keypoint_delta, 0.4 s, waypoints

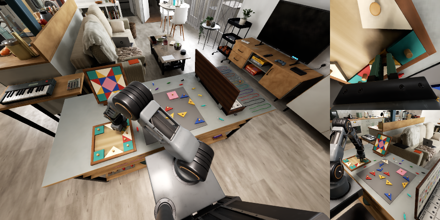R -297 703 352, 0 100 0, 25 0 97, 12. Base. Camera 736, 0 81 59, 100 0 0

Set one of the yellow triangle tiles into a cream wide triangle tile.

R503501502497500486504500515 B500500500
